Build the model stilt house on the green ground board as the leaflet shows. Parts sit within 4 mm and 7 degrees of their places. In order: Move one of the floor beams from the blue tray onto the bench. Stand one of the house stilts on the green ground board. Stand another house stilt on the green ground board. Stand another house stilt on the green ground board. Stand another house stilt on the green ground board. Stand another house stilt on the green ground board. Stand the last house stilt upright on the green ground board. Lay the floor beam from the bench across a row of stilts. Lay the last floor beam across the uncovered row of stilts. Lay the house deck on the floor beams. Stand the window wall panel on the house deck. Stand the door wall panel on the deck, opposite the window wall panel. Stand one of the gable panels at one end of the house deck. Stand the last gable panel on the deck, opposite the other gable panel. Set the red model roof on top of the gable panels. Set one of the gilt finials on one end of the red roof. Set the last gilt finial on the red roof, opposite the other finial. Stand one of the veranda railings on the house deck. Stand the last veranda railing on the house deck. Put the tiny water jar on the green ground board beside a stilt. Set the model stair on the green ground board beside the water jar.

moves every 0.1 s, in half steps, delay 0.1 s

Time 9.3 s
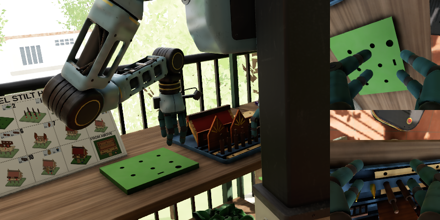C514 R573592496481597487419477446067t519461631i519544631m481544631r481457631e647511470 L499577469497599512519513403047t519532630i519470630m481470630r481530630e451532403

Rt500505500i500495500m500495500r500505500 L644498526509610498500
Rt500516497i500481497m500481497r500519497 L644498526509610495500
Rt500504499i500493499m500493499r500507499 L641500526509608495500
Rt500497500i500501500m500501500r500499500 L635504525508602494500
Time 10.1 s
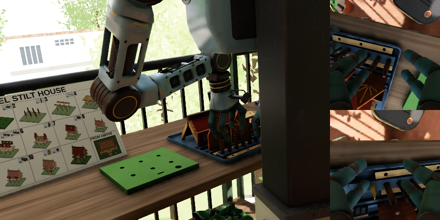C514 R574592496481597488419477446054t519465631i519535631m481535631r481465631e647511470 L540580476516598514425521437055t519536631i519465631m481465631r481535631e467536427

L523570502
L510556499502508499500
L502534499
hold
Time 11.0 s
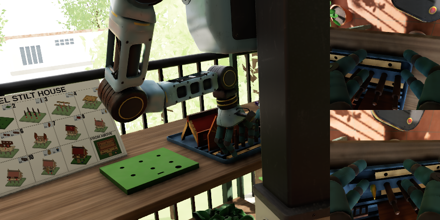C514 R573592496481597488419477446055t519464631i519535631m481535631r481465631e647511470 L545592477518598512419522446055t519536631i519465631m481465631r481535631e471537427

hold
L500498497
R497498497
hold
hold
R500498497
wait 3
R499506498 L497506497
R497512500499500498500 L496514498
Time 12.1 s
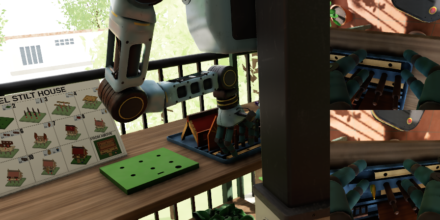C514 R573592496481597488419477446055t519464631i519535631m481535631r481465631e648511470 L545592477518598513419522446055t519536631i519465631m481465631r481535631e471537427

R496520498 L496520498500500497500
R496522498 L497522497
R499522498 L497520497
R499518498 L499516496500500500500
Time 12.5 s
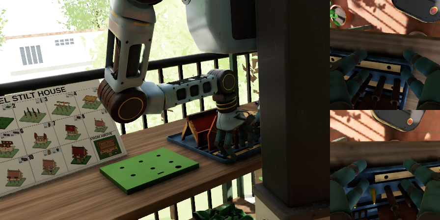C514 R573595496482597487419477446055t519464631i519535631m481535631r481465631e646513471 L544595477519597512419523446055t519536631i519465631m481465631r481535631e471538427

R499514498 L500510497
R500510497 L502506499
R500508497 L504502502
L505502503
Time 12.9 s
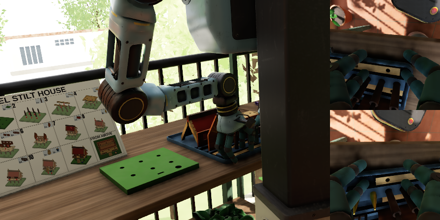C514 R573597496482597487419478446055t519464631i519535631m481535631r481465631e645514471 L544597477519597512419523446055t519536631i519465631m481465631r481535631e471538426

L507500505
L508502504
L507502502
R497498497 L504504502
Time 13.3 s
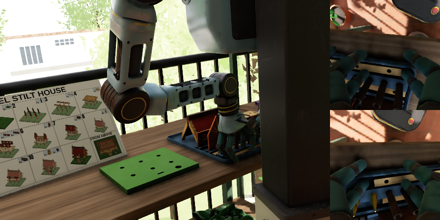C514 R573598496482597487419478446055t519464631i519535631m481535631r481465631e645514470 L546597478519597512419523446055t519536631i519465631m481465631r481535631e472538427

R495498497 L503504500
R493498495 L501504502
R492500494 L503502500
R492500494 L504500502
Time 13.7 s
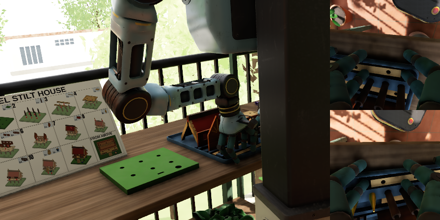C514 R573598496482597487419478446055t519464631i519535631m481535631r481465631e645514471 L546598478519597512419523446055t519536631i519465631m481465631r481536631e473538427

R492500494 L504500502
R494498492 L504500502
Lr500499500
hold
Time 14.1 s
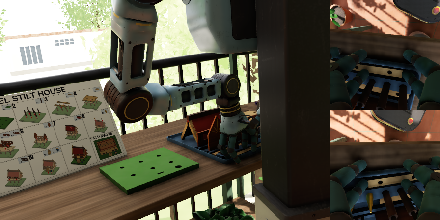C514 R572598495482597487419478446055t519464631i519535631m481535631r481463631e644514471 L547598479519597512419522446055t519536631i519465631m481465631r481537631e474538428

R497500497r500502500 Lr500497500
Rr500503500
Rr500504500 Lr500496500
hold
Rr500505500 Lr500495500
hold
Rr500506499
R499498498 L500498500r500494500
R499496498 L500496500
R499490498r500506500 L502492499r500493500
R497486497 L500486497
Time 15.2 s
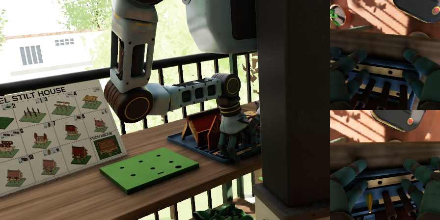C514 R571598495482597487419478446055t519464631i519535631m481535631r481463631e644515471 L547598479519597512419522445055t519536631i519465631m481465631r481537631e474538428

R497482497 L500482497r500493500
R497480497r500507500e505488506 L499478498r500493500
R499478498 L500480500
R499480498r500508499 L500482500r500492500
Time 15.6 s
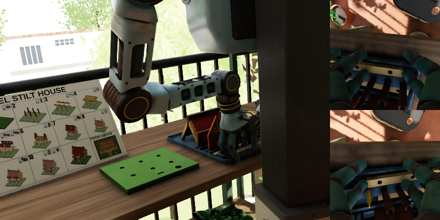C514 R571595495482597487419478446055t519464631i519535631m481535631r481463631e645514471 L547595479519597512419522445055t519536631i519465631m481465631r481537631e474538428

L502486499
hold
Lr500492499
Rr500508500
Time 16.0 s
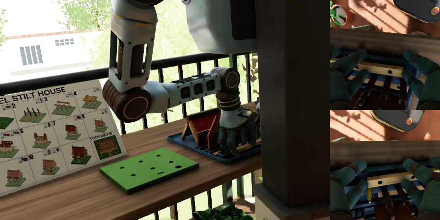C514 R572593495482598487419478446055t519464631i519535631m481535631r481464631e646512471 L547593479519597512419522445055t519536631i519465631m481465631r481537632e473538428

hold
Lr500492499
R496498495 Lr500492499
R495498488r500509499 L499498490
R489498478 L493498480
R478496458 L481498461502502499500
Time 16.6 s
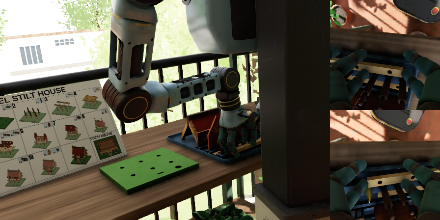C514 R571593495482598487419478446055t519464631i519535631m481535631r481463631e646512471 L547593478519597512419522445055t519536631i519465631m481465631r481536631e473538428

R464496441 L467496444r500491498
R444496424r500509499 L448498429500504500500
R428496414500502500500 L432498419
R413498408 L417500413500504500500
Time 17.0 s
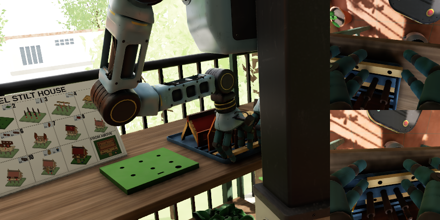C514 R566593486482598487419478446055t519464631i519535631m481535631r481464631e645514471 L541593470519597513419523446055t519536631i519465631m481465631r481536631e467538423

R403500409500504503500r500510499 L405502415r500491499e401460431
R397502414 L401504419500504500500
R398504421 L402506426
R404508432 L409508435500504500500r500491500
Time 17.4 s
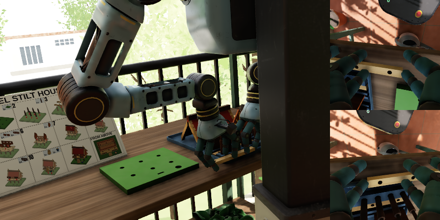C514 R552593473482598488418478448055t519464631i519536631m481536631r481464631e637520471 L526594457519597513418523447055t519536631i519465631m481465631r481536630e453533412

R416512440500502500500 L420512444
R432514453 L434516456
R448518463 L452518467
R467518476 L472518479499502498500
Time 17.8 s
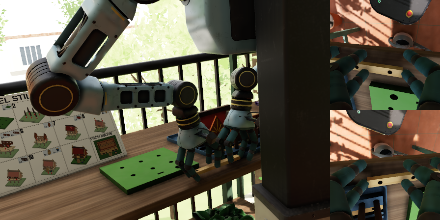C514 R539595465482598488417478449055t519464631i519536631m481536631r481464631e625526471 L514596449519597513418523448055t519536631i519465631m481465631r481536631e442524404

R483516486500500503500 L487518487
R494514492r500511498 L496514495500502500500r500490499
R496510495 L502510499
L504506499
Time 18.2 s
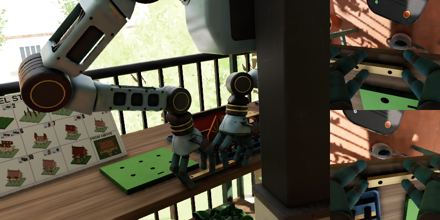C514 R536598463482598488417478449055t519464631i519536631m481536631r481464631e621529470 L511598447519597512417523448055t519536631i519465631m481465631r481536631e439521401

R497504497r500510499 L504504499r500489499
R502502499 L502502496
R504500499 L499500496
R507500502 L498498494
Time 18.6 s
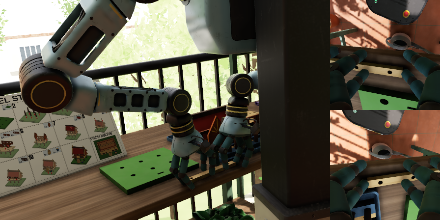C514 R536599463481598488417478449055t519464631i519536631m481536631r481465631e621529470 L511599447519597512417523448055t519536631i519465631m481465631r481536631e439522401

R508498504 L495498494
R508494504 L495492494
R508486504r500507499 L495486494r500493499
R505474503r500505500 L499474496r500495499
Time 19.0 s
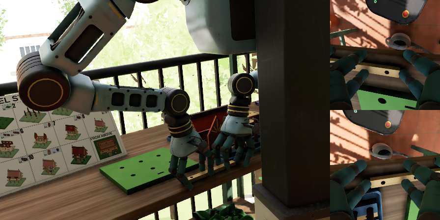C514 R537598463481597488417478449055t519464631i519536631m481536631r481469631e622528470 L509599446519597512417523449055t519536631i519465631m481465631r481531631e439521400

R504464502r500503500 L500466497r500497499
R503470500r500501500 L500470497r500499500
R502480499r500499500 Lr500501500
Rr500498500
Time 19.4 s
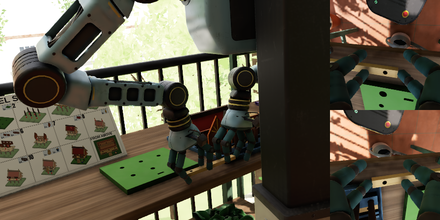C514 R538594464481597488417477449055t519464631i519536631m481536631r481471631e624527471 L509594446519597512417523449055t519536631i519465631m481465631r481529630e437519400

Rr500497500 L502496499r500502500
Rr500496500 Lr500504500
Rr500495500 Lr500505500
hold
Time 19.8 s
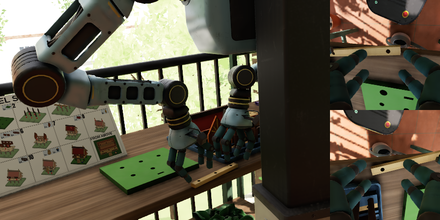C514 R538593464481597488417477449055t519464631i519536631m481536631r481468631e624527471 L509594446519597512417523449055t519536631i519465631m481465631r481532631e437518400

hold
L502500499
R504500499
hold
L503500497
R502500499
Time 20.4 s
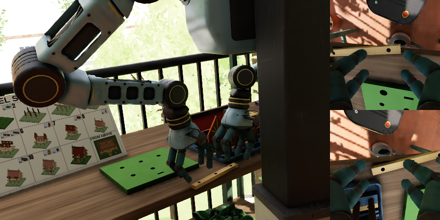C514 R538593464481597488417477449055t519464631i519536631m481536631r481465631e624527471 L509594446519597512417523449055t519536631i519465631m481465631r481535631e437518400

hold
hold
R504488502500506500500t500506500i500494500m500494500r500506500 L511502504495496504500
R508476506502514499500t500512500i500488500m500488500r500512500 L520504509494492508500
R517450517503528497500t500512500i500488500m500488500e519484510 L535508517489488515500
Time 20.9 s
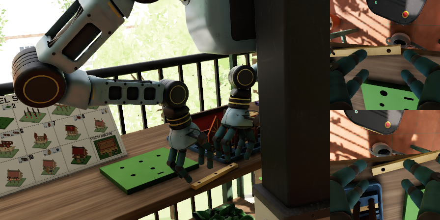C514 R538593464481597488417477449053t519465631i519535631m481535631r481465631e624527471 L510594446519597512417522448055t519536631i519465631m481465631r481535631e437519400

R525430526502542496500t500512500i500488500m500488500r500512500 L546510521485482520500
R532416538502558493500t500503499i500494498m500494498r500505499 L552510525484482524500
R540414548502572493500t500512496i500480493m500480493r500519494 L550510523484482524500
R544428552501582492500t500503500i500495499m500495499r500504500 L541506518487486519500
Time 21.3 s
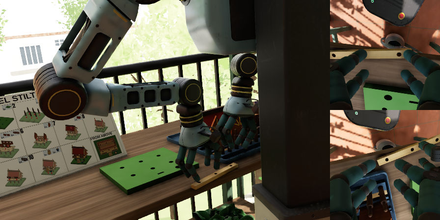C514 R541584468481598493408480466027t519479631i519522631m481522631r481478631e628524472 L515596449510599506420511441055t519536631i519465631m481465631r481535631e446528406

R546450555501586492500t500512497i500482494m500482494r500517494 L527504511492490512500
R545472557499588490500t500496502i500505503m500505503r500495503 L515508506
R545486557498588488500t500496502i500507503m500507503 L507516502
R545494557498588488500 L503520500
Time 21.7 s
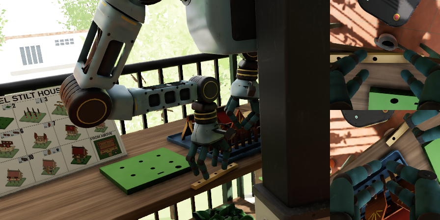C514 R548575477484599501402484509005t519487629i519508627m481508627r481490627e633522472 L520597451501600500424501435055t519536631i519465631m481465631r481535631e454534412

R546498558497588490500t500498501 L502522499
R546498558497588490500 L500518497
R546498558495590491500 L500514497
R546500558495590491500 L498508501500502500500
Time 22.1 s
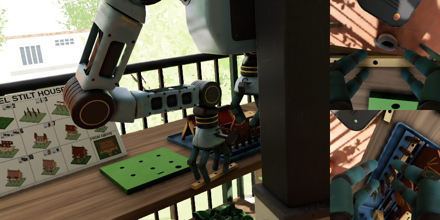C514 R555574486491599505416490554021t519481631i519518631m481518631r481482631e635522470 L521600452501600500424501435055t519536631i519465631m481465631r481535631e456535412

R546500558494588492500 L494504505500504500500
R545502557493588495500e506498498 L491500511500508500500
R543506555493586495500 L489500515500512500500
R541514549495578497500 L486500517501514502500
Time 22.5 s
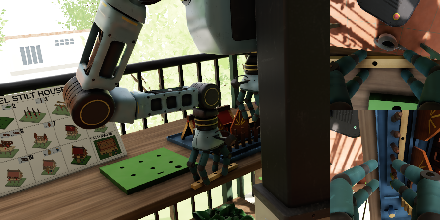C514 R563574495497600503451496587021t519481631i519518631m481518631r481482631e637523469 L520601452501600500423501437055t519536631i519465631m481465631r481535631e455535412

R536524543495566497500 L484500518501516502500
R527524532496550498500 L483498517500514500500
R519518523496534498500 L486498514500512500500
R512510511499520498500 L491496508500508500500
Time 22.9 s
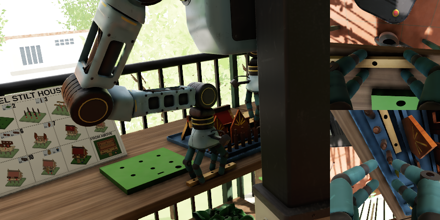C514 R568577503500600500487500599021t519481631i519519631m481519631r481482631e637523468 L518601455500600500418500443055t519536631i519465631m481465631r481535631e454534414

L498490501
L500476497
L502464496
L499456498500502500500
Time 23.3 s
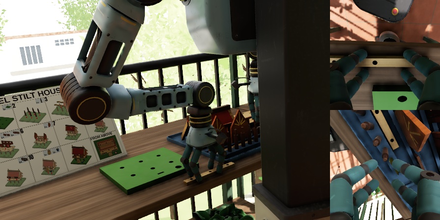C514 R570579504500600499496501600021t519481631i519519631m481519631r481482631e637524468 L517600456500600500416500446055t519536631i519465631m481465631r481535631e453533415

L496448501500504500500t500506500i500494500m500494500r500506500
L484426508501516502500t500518500i500482500m500482500r500518500
L469402516504532502500t500528500i500471500m500471500r500529500
L448380528505554503500t500522500i500475500m500475500r500524500
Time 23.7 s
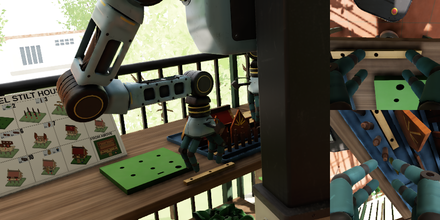C514 R570579504500600500496500600021t519481631i519519631m481519631r481482631e637524468 L516592457500600500415500448066t519542631i519460631m481460631r481540631e451531416

L429368536508574504500t500514499r500517499
L411360546510590502500r500508500
L399358550511602504500i500497500m500497500r500503500
L393356553511608501500i500499500m500499500
